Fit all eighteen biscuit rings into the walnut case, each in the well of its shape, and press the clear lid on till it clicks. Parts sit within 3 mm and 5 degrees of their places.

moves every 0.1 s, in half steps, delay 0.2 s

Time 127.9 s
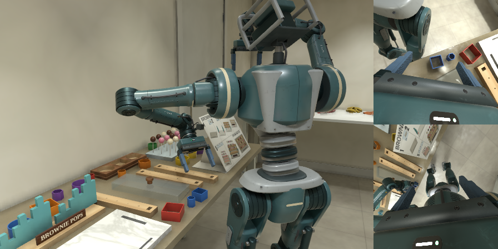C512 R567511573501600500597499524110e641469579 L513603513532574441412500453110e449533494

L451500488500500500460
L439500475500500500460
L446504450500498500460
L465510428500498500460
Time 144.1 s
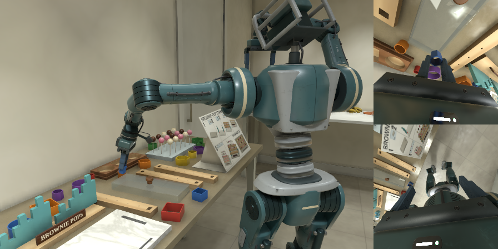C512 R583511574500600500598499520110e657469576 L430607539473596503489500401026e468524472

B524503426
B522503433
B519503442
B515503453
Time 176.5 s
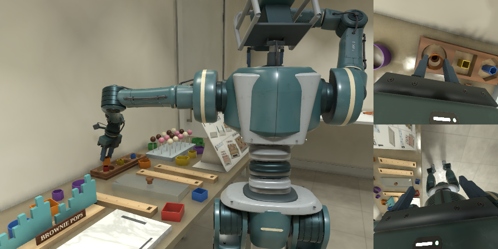C512 R579511541500600500599500483110e648470516 L400613575468593518547499588037e435531499

L500500500
hold
hold
L500502500
L500504500499500502500
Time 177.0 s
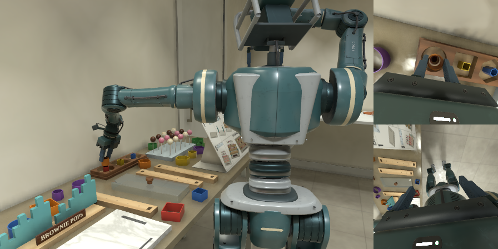C512 R579511540500600500599499483110e648470516 L398614576468593519548499588037e436531501

L500508500
L502510501
L500510500
L501512498
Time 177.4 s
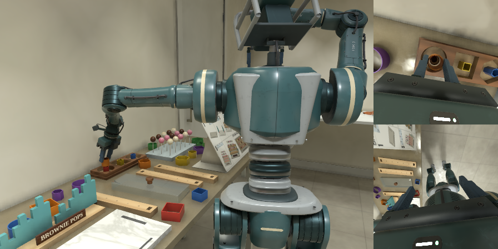C512 R579511540501600500599499483110e648470516 L398615576467593518548499588037e436531501

L499512497
L501512498
L500510500
L500510500
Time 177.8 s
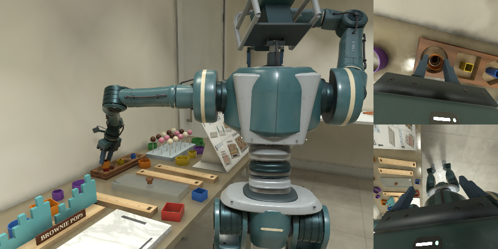C512 R579511540501600500599499483110e648470516 L398617576467593518548499588037e436531503

L500512500
L500512500
L500512500
L500510500
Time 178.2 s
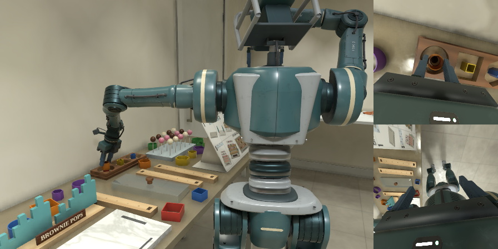C512 R579511540501600500599499483110e648470516 L399620576467593518548499588037e436532504

L500510500502500501500
L500510500
L500512500
L500512500
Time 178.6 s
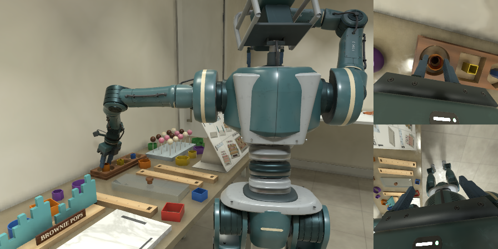C512 R579511540501600500599499483110e648470516 L398622576467592519548499588037e436532505

L500510500
L500508500
hold
L500500500
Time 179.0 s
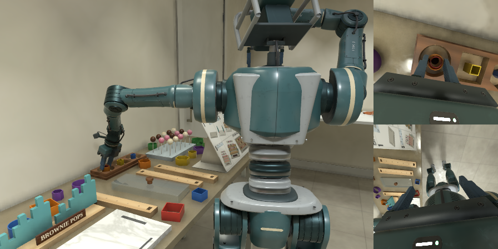C512 R579511541501600500599499483110e648470516 L398624576467592519548499588037e437532506

hold
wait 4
L500500500500500500510
L500500500500500500508
hold
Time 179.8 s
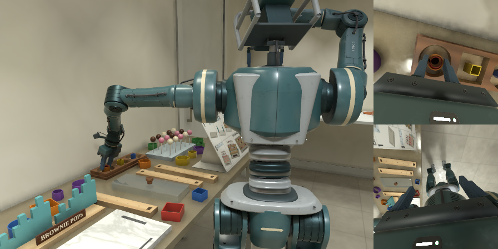C512 R579511540500600500599499483110e648470516 L399624576467592519548499588037e437532507

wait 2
L500490500
L500476500
L495454491
L491436478499500497503
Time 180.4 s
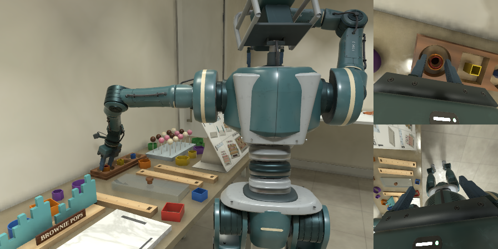C512 R579511540501600500599499483110e648470516 L399624576467592519548499588045e436532506

L476442449497500496500
L462464420496502494500
L454486401495502491500e501500419
L452496396495502491500e503502424
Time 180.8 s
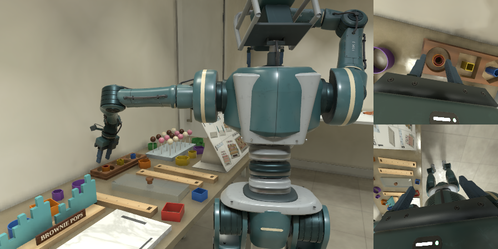C512 R579511541500600500599499483110e648470516 L396613571468593518548499588048e435531496

L453500394495502491500e506504432
L451500393494502493500e508502440
L450500395496502494500e507504448
L450502395496502494500e508504455
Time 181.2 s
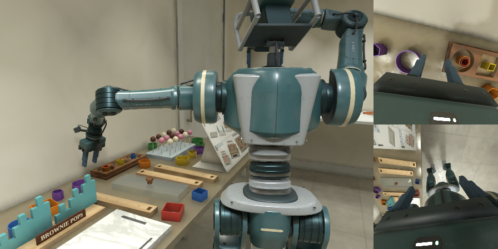C512 R579511540500600500599500483110e648470516 L387611550474595516549499587048e436531481

L450504395494502493500e509512462
L453506398495502491500
L460516411496502494500
L467528429497502496500
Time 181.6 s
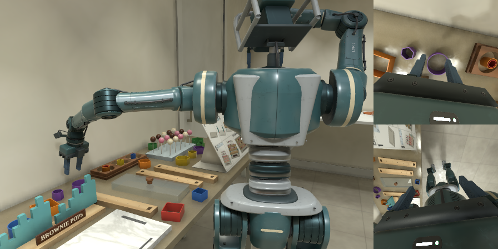C512 R579511540500600500599500483110e648470516 L376611528478597513551499586048e438532470

L477530454497500496500
L488528479
L496520494
hold
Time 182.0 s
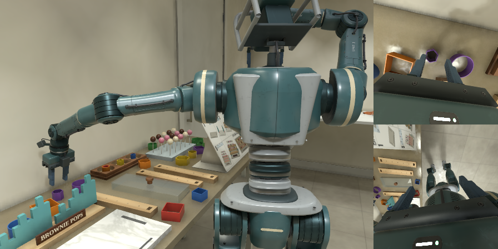C512 R579511540500600500599499483110e648470516 L369616513483598512551499586048e438536469

hold
hold
hold
L498506499500508500500
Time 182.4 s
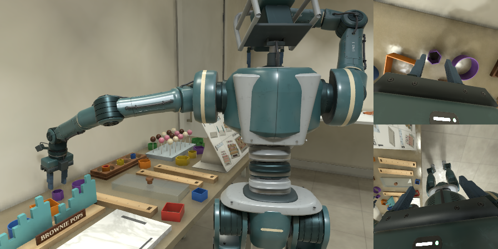C512 R579511540500600500599500483110e648470516 L369618512483598511551499586048e438537470

L498512499500516500500
L496520498499516502500
L497526501499512502500
L498526499
L500524500
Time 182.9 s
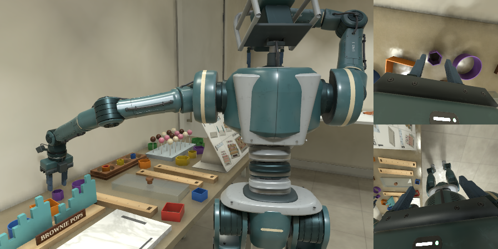C512 R579511540500600500599499483110e648470516 L369620512483598513557499582048e438539470

L500516500
L500510500
hold
L500502500
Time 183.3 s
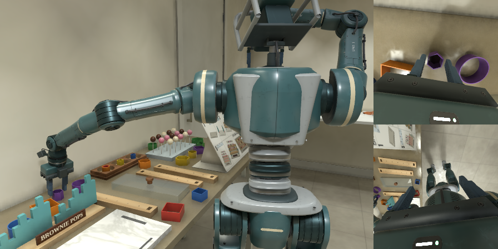C512 R579511540500600500599499483110e648470516 L368625512483598513560500580048e438541472

hold
L500500500500500500485
L500500500
hold
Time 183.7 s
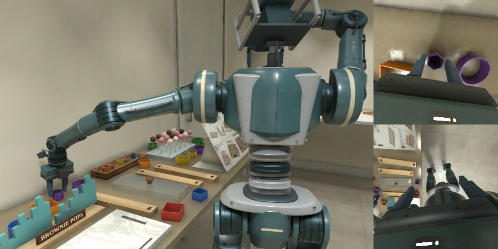C512 R579511540500600500599499483110e648470516 L368626511483598513560500580048e438542473

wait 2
L500500500500500500495
L500492500
L500480500e502496490
L509460504
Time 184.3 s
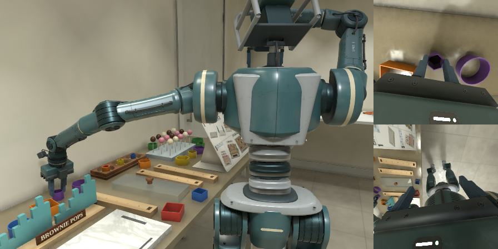C512 R579511540501600500599499483110e648470516 L368626511483598513560500580036e438542473

L521440512501498498500
L538430527500496500500
L555434544500490500500
L565452559500486500500e503462484
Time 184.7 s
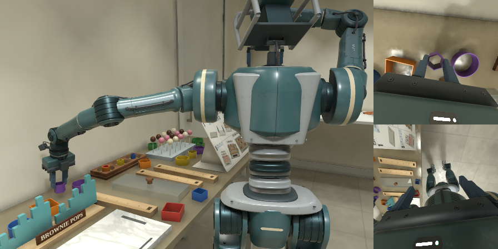C512 R579511540501600500599499483110e648470516 L371616513483598513559499581036e439537469

L571476569501484498500e502474501
L576494573501484498500e496484514
L575500575500482500500e493486523
L570500568500482500500e492494527
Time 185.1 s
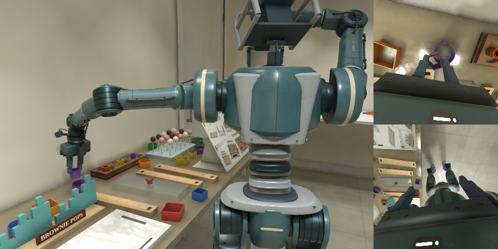C512 R579511540501600500599499483110e648470516 L385608526482598511551500586036e439529465

L559500557500486500500
L544500543501490498500
L528502529501492498500
L516500517
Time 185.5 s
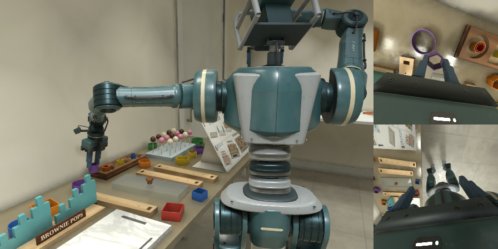C512 R579511540501600500599499483110e648470516 L398608539481598509542500591036e438527470

hold
hold
hold
B503499499
